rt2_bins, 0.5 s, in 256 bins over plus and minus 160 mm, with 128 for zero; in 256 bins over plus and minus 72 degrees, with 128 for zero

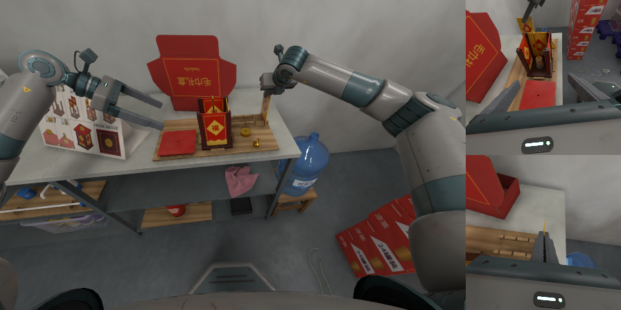R 819 -184 998, 69 5 -72, 8 -100 0, 2. L 606 238 1042, 22 -73 -64, -96 -29 0, 128. Base. Camera 135 -2 1348, 67 -2 -74, -3 -100 0

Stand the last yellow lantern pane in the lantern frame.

0 126 133 163 128 128 128 255 128 128 128 128 128 128 0 128 128 128
